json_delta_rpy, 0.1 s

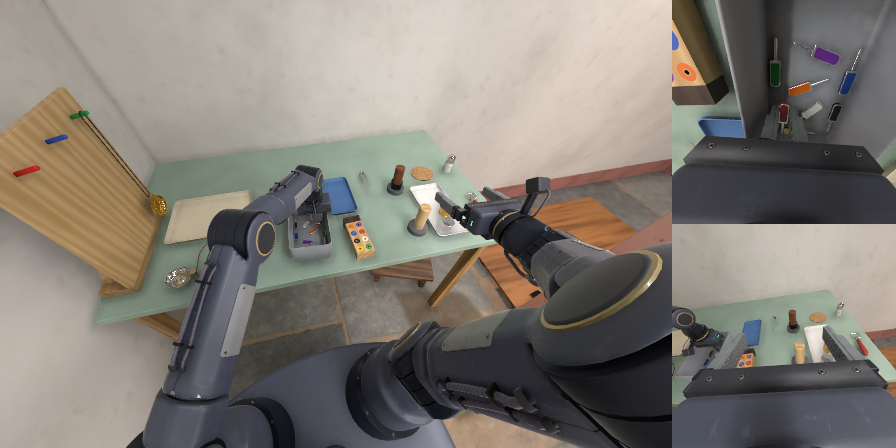R 331 -435 324, 95 -13 -30, -15 -99 -3, 110. L 608 -147 41, 12 -10 -99, 21 98 -7, 13. Camera 46 -27 708, 60 -21 -77, -32 -95 0

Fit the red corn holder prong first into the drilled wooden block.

{"right": {"position": {"x": -0.1, "y": 0.0, "z": 0.0}}, "left": {"position": {"x": -2.9, "y": 1.7, "z": 20.9}, "rotation": {"roll": 0.0, "pitch": -0.1, "yaw": 0.3}, "grip": 0.00}}
